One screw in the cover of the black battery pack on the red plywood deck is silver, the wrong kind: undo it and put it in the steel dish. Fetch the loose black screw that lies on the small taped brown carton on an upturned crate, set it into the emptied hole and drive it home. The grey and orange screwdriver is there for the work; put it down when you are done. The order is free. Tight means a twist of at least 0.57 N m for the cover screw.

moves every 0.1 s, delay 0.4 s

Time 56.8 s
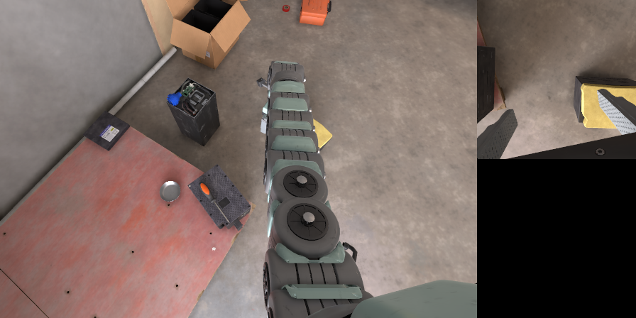C569 R533723377500600500553500585110e529624328 E442569

hold
E506500
E521498
E543496
E568494
E594492
E617490
E636489
E652487
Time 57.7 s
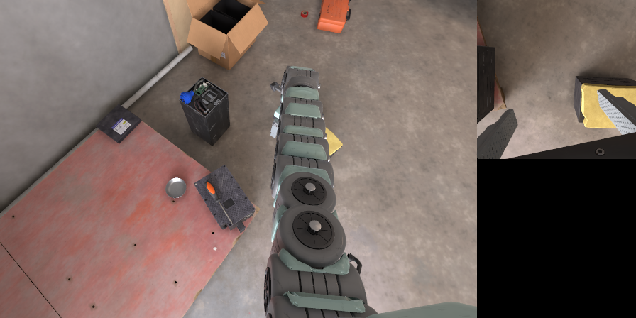C569 R550723373500600500562500578110e540625324 E449568

E663486
E671485
E673485
E670486
E662487
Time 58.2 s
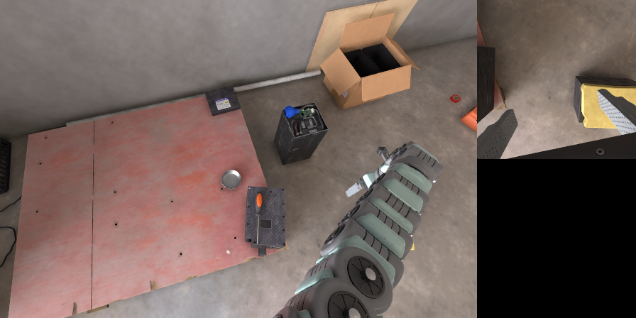C565 R628724306500600500598500519110e589626276 E489565

E650487
E634488
E615490
E591493
E565495
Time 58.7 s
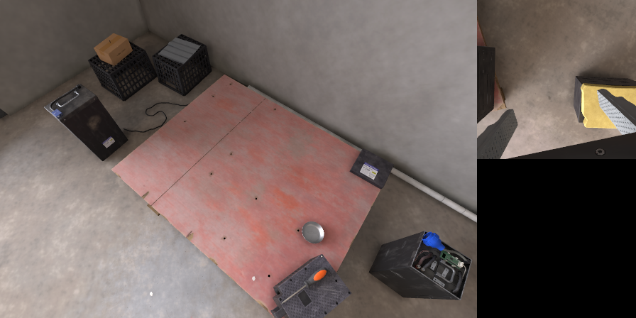C561 R639726184500600500579500438110e591627193 E538561

E538497
hold
hold
hold
hold
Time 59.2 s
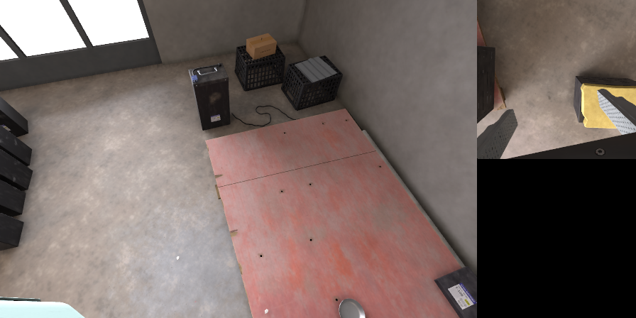C558 R583727109500600500526500404110e550628146 E575558

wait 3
B504504497
B513510490
B523518482
B532525475
B539531470
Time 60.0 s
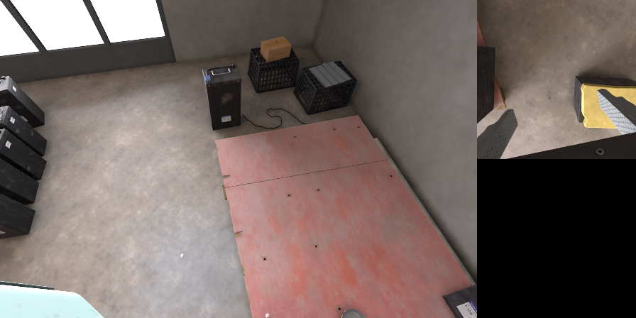C558 R578727106500600500523500403110e546628144 E577557

B544535466
B547537464
B549538463
B548537463
B545534465
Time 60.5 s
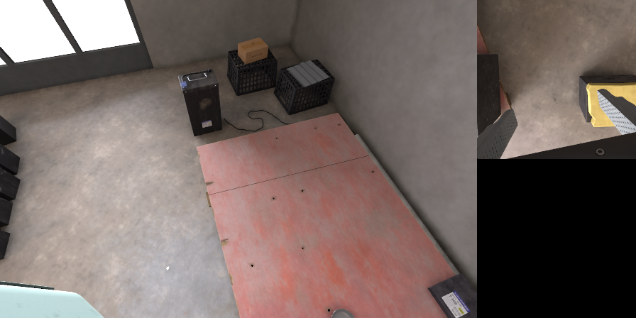C558 R578727106500600500523500403110e546628142 E577557

B540531469
B533526474
B525520480
B516513487
B507506494
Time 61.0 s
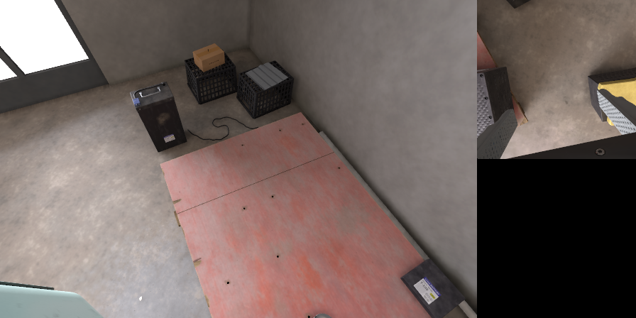C558 R578727106500600500523500403110e545628143 E577557

B504505496
B509512491
B516523482
B524533475
B529541470
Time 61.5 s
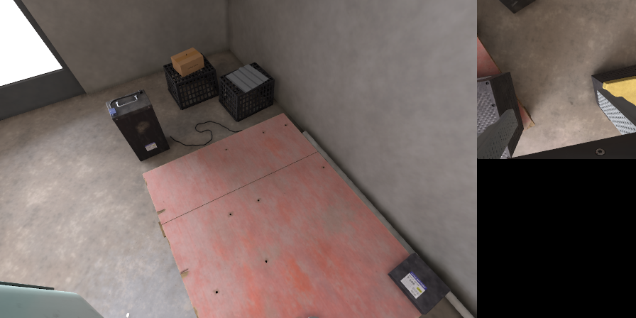C558 R578727106500600500523500403110e546628144 E577557

B533546465
B536549463
B537550462
B536548463
B534545465
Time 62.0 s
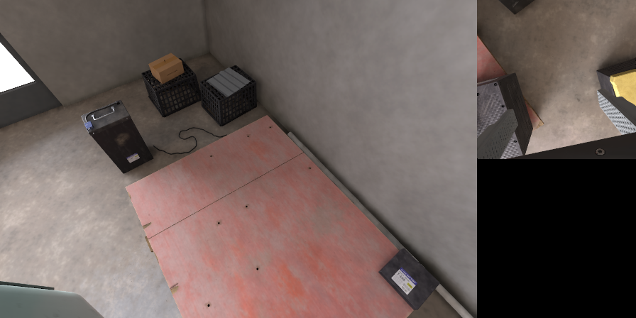C558 R578727106500600500523500403110e546628142 E577557

B530540469
B524533475
B517524481
B510514488
B504505496
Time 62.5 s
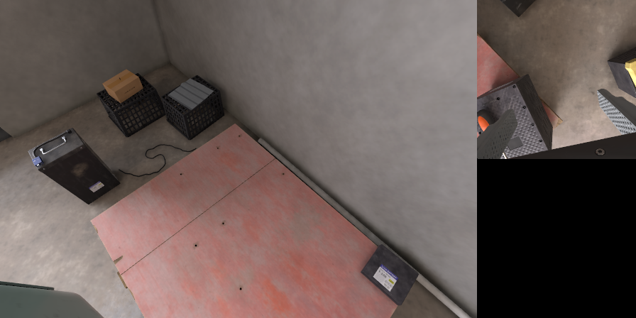C558 R578727106500600500523500403110e546628142 E577557

hold
hold
hold
hold
R500500501500501500460
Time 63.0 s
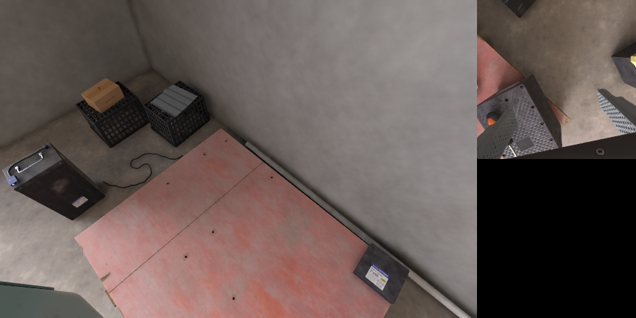C558 R578727106500600500523500403110e546628144 E577557

R497502504500509500460e499510509
R495504507500516500460
R493505510500519500500
R491506510500523500460
R490508513500530500460
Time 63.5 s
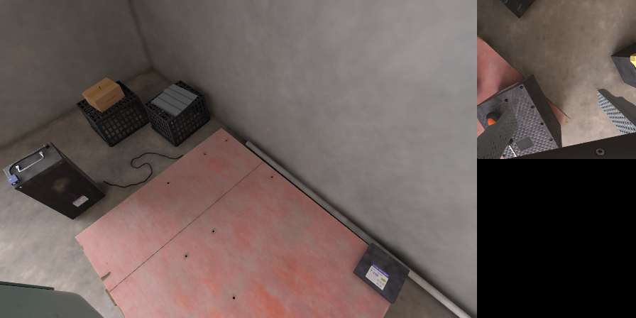C558 R578726106500600500520500402110e546628144 E577557

R488509517500536500466
R488509518500538500500
R486509518501539500500
R488509517501539500500
R488509517501539500500
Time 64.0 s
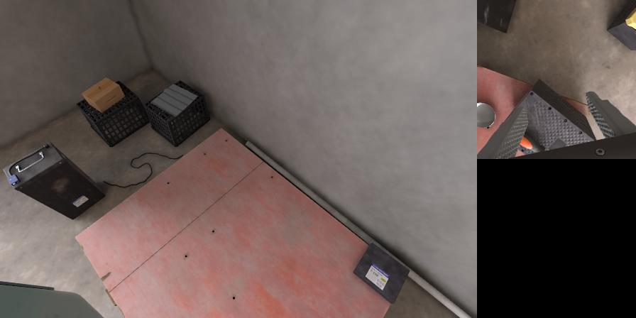C558 R574729111500600500475500403076e540639151 E577557

R487510518501539500500
R487509518501539500500
R488509517500539500500
R487510517500539500500
R487510518501539500500
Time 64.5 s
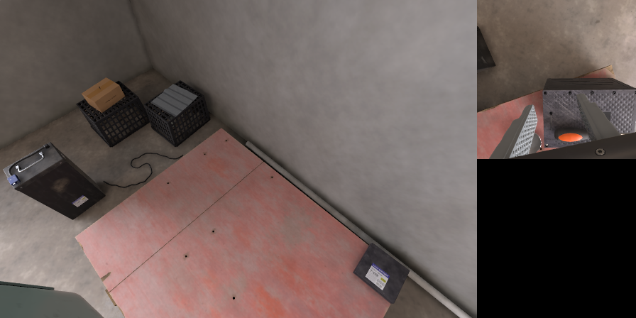C558 R567733121500600500418500443055e530650159 E577557

R486512519501539500500
R487511517500539500500
R487514519501539500500e486514517
R486516520501539500500
R486517520500538500500
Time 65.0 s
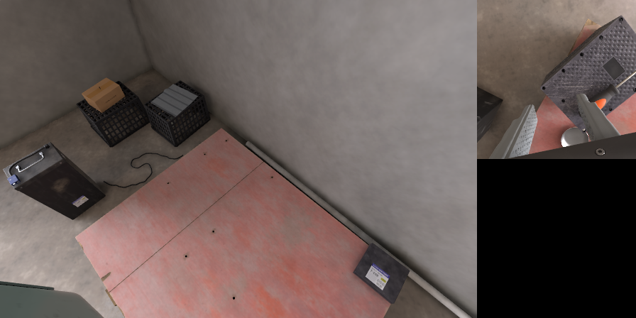C558 R561738130500600500401500512055e521659166 E577557

R485523523500538500500
R483529524500534500500
R486534522500523500500
R488538520500512500500
R490539517
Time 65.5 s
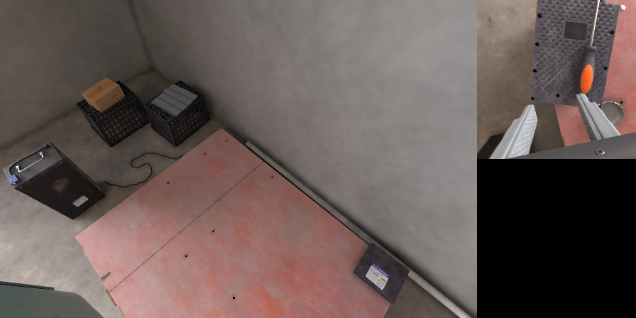C558 R553746140500600500433500575055e514667177 E577557

R491533514
R495519507
hold
hold
hold
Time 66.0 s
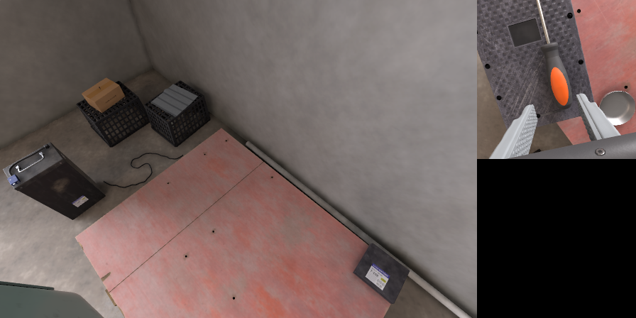C558 R546765151499600501459499591055e510676188 E577557

hold
hold
E492501
E473503
E447506
E418509
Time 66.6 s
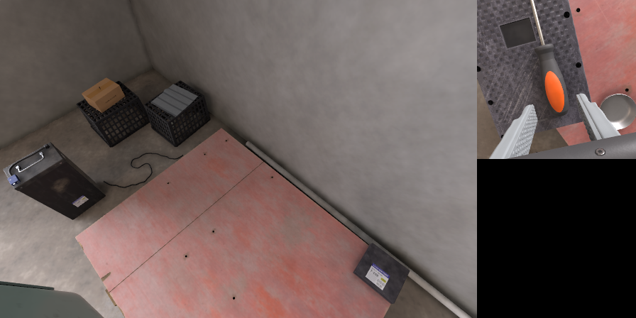C558 R545768152500600500458500591055e508678189 E577557

E391512
E368514
E351516
E340518
E337518
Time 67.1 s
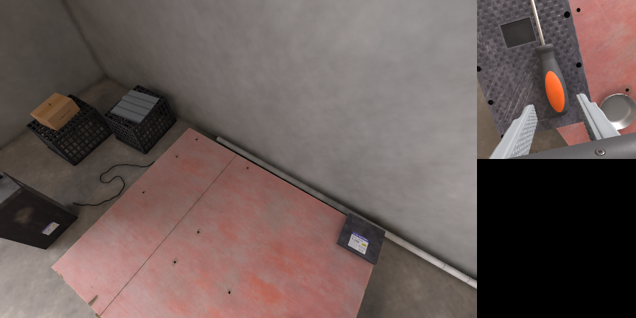C559 R564768167500600500437500577055e518677193 E563559

E341518
E351517
E368515
E391512
E419509
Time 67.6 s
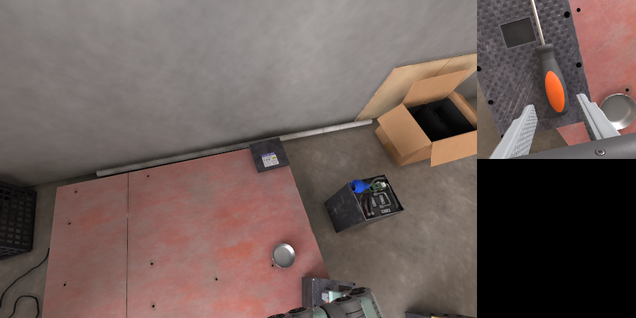C565 R591766237500600500400500504055e541676221 E514564

E450505
hold
hold
hold
hold
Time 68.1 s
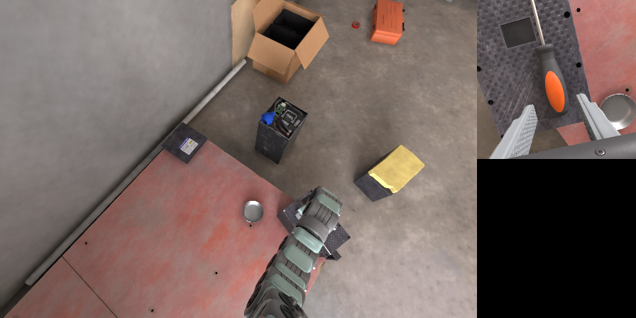C569 R570765292500600500418500443055e540674249 E477568

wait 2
R498513502
R497526504
R497529503
R499526502
R499522499
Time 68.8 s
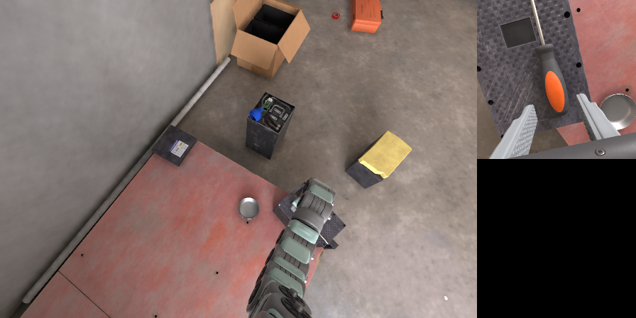C569 R567765296500600500421500439055e539674251 E474569

R499515499
R500507500
R498503498
hold
hold
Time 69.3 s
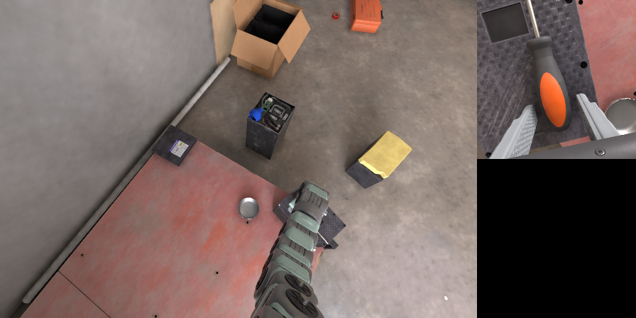C569 R566779297500600499421499439055e541676257 E474569

R500501500500500500497
hold
hold
hold
R500501500500500500497
